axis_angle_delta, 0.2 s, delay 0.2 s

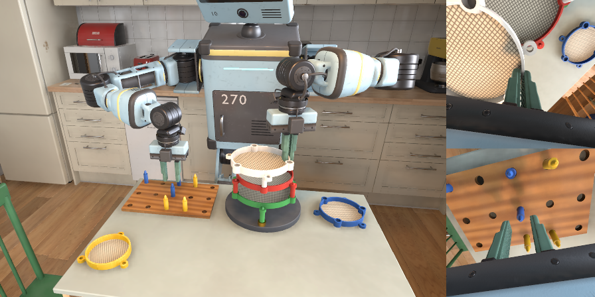R 376 -220 191, 0 1 -100, -2 100 1, 30. L 475 130 340, 1 1 -100, -27 96 0, 4. Base. Camera 1178 65 673, -90 -13 -41, -14 99 0

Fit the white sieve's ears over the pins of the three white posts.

right position: 0.0 0.0 0.0
left position: -8.2 1.4 -1.1; rotation: 0.01 0.06 -1.00 12.6; gripper: 0.0
base: 0.0 0.0 0.0
